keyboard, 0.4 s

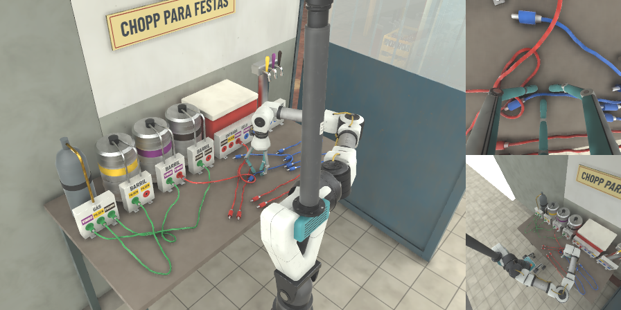R 129 1161 1395, 0 100 0, 100 0 0, 30, tips 0 -22 199, 18 10 199, -18 11 199. Base. Camera 1973, 0 61 79, 100 -1 0

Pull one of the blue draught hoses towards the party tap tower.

> f1 x10 thumb 0 6 -1 index -6 -3 0 middle 5 -3 0
